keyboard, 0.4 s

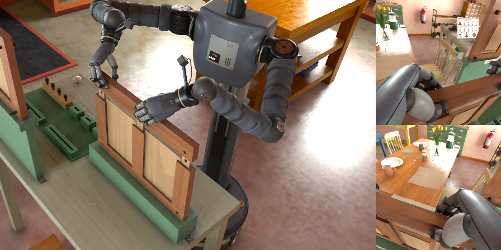R -188 775 1092, 34 86 -37, -71 -2 -71, 19, tips 15 29 124, 20 63 125, 4 64 125, -13 63 122, -28 63 109. L -66 773 968, -48 71 52, 76 5 65, 19, tips 15 -29 124, 20 -64 125, 4 -63 125, -12 -62 122, -27 -60 109. Base. Camera 1194, 6 65 76, 100 -10 0

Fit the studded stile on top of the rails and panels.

R> f7 x15 L> f7 x15
